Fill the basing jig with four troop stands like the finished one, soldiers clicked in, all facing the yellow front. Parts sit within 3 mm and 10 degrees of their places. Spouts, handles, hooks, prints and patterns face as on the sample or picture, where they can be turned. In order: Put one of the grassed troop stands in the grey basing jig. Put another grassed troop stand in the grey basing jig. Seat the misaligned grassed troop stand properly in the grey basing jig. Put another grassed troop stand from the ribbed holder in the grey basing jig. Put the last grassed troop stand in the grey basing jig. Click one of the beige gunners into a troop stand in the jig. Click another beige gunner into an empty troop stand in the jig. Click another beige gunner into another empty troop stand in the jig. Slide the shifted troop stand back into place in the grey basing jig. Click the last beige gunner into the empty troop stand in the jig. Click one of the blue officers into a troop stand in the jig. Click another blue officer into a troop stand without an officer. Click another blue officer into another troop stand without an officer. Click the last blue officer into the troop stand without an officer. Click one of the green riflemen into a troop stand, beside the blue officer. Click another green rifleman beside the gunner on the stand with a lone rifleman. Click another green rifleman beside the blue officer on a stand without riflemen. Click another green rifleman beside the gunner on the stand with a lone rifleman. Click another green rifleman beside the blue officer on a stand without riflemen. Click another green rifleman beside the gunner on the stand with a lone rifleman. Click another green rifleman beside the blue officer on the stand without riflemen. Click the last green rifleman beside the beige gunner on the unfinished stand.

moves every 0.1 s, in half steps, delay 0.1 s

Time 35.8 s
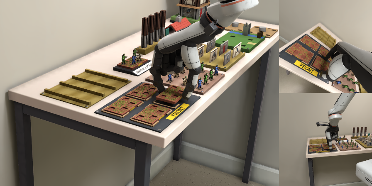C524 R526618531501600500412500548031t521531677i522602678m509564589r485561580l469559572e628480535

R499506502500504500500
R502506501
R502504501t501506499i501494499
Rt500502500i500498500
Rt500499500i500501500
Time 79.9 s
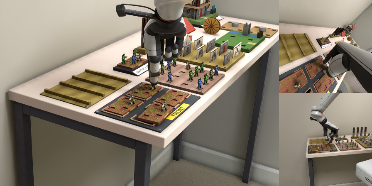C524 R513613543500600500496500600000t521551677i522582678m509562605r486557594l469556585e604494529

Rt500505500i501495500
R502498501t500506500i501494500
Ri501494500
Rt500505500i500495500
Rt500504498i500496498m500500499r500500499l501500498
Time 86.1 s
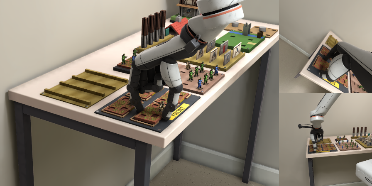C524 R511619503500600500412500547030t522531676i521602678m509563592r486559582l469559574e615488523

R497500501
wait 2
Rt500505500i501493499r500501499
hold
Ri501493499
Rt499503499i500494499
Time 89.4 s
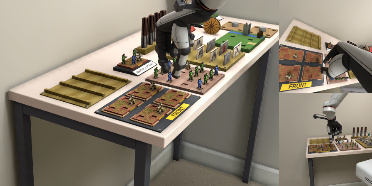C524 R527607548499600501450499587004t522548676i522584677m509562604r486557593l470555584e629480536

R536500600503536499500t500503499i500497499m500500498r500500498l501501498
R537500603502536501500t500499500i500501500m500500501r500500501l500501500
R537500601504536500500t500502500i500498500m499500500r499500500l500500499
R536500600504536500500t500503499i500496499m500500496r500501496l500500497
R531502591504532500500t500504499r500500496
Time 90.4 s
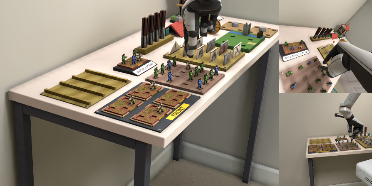C524 R541608588500600503496497600000t522551676i523580677m509562601r486558590l470556581e627480544

Rm500500503r500500503
Rt500499500i500501500m500500501r500500501
hold
R502506501
R502518501
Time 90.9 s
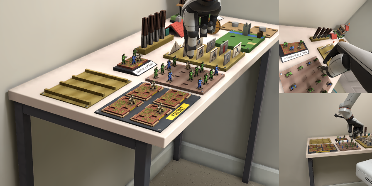C524 R540609588500600503496497600003t521548677i522584678m509562605r486557594l469556584e627481544

R502526501
R502530501
R502528501
R502522501
R502512501t500506500i500495500
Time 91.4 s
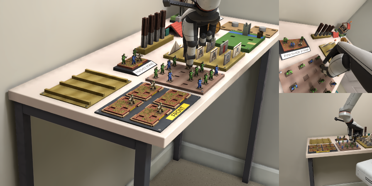C524 R540617588500600503496497600003t521548677i522584678m509562605r486557594l469556584e622483545

R502506501
R502502501t500506500i501495500
Rt500502499
Rt501504498i501495498m500500497r500500497l501500498
Rm500500495r500500496l501501496
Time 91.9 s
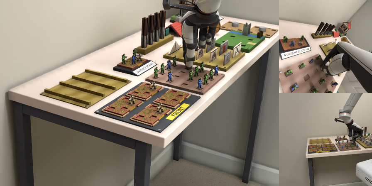C524 R540617588500600503496497600000t522552677i523580678m509562604r486557592l470556583e621483545

Rt500506499i500494499r500500496
R503490499m500500496r500501496l500501497
R503476499
R500458496i501494498m500500497r499501497l500500498
R498442490
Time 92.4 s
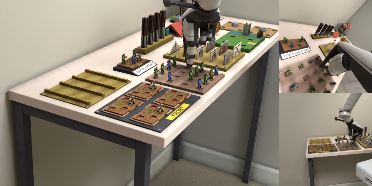C524 R540611587500600503496497600000t521552677i523580679m509562598r486558587l469557579e624481544

R496446470
R491470443
R486490421
R484498405
R483500398
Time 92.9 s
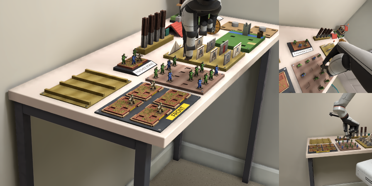C524 R537605570499600504496496600000t521552677i523580679m509562597r485558586l469557578e627480539

R483502398
R483502398498500499500
R482500395
R483500402
R486500415
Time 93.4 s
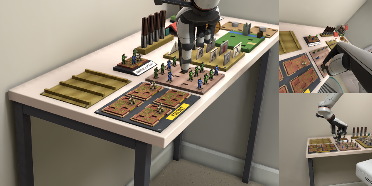C524 R532605542500600505496495600000t521552677i523580679m509562597r485558586l469557578e620484530

R491502439
R495506467497500501500
R499508488
R499504497
R500502500
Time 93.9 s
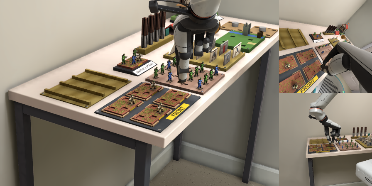C524 R530606533500600504496496600000t521552677i523580679m509562597r486558586l469557578e617486527

hold
hold
R504498502
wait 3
Rt502506498i501495498
hold
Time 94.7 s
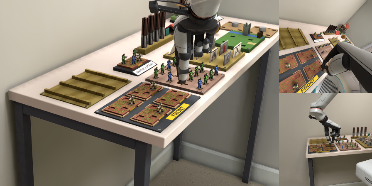C524 R531607533500600503496496600000t522552677i523580679m509562597r486558586l469557578e617486527

hold
hold
hold
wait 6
R502510501
R503522499
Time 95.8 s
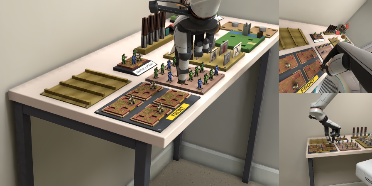C524 R530608533500600503496497600000t522553677i523580679m509562597r485558586l469557578e617486526

R503528499
R502530501
R503524503
R503516503
R502510501
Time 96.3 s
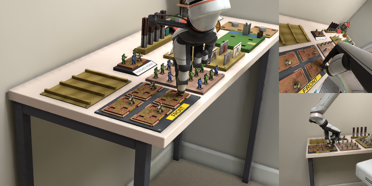C524 R531615533500600504496496600000t522553677i523580679m509562597r485558586l469557578e613488525

R502506501
R502502501
Rt500505499
hold
hold
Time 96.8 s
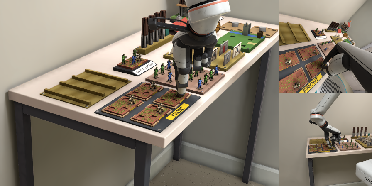C524 R531616532500600504496496600000t522552677i523580678m509562597r485558586l469557578e613489525

Rt500503499i500497499
Rt500500499i500501500
Rt500499500
Rt500499500i500502500
Rt501498500i500502500
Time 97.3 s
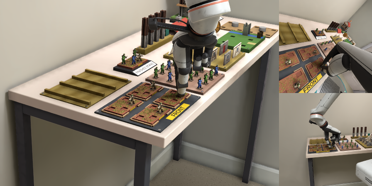C524 R531616532500600503496496600000t522551677i523582678m509562597r485558586l469557578e613489525

Rt500497500i499503500
Rt500496500i499504500m500500501r500500501l500500501
Rt499498500m500500503r500500503l500500502
Ri500502500r500498504l501498504
Rm500500503r500499504l501498504
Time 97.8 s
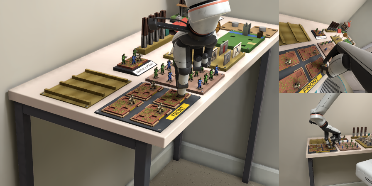C524 R531616532500600503496497600005t521547677i522585678m509562600r486557589l469556581e613489525

R502492501498500499500m500500503r500500503l501499503
R503482503494500499500m500500503r500500503l501500502
R503478503493500501500t500506500i500494500m499500504l501501502
R505488503r500500502
Rt500506500i501494500m500500502
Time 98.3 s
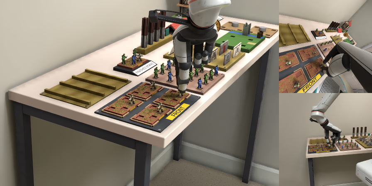C524 R531613532499600500496500600000t521551677i522581679m509562605r486557593l470556585e615487527

R504502502t500506500i501494500
Rt500505500i501494500
Rt500505500i501495500
R501504503t500503498i500496498m500500499r500500499l500500499
R501510503t500504498i500496498m500500496r500500496l500500496
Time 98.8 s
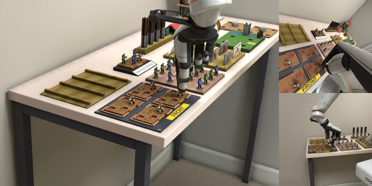C524 R531614533499600500496500600000t521556677i523576679m509562605r486557593l470556584e615487526

R503510503m500499495
R503508503t501503499m500500495r500500496l501501496
Rm500500496r500501497l501501497
hold
Rm500500498r500501498
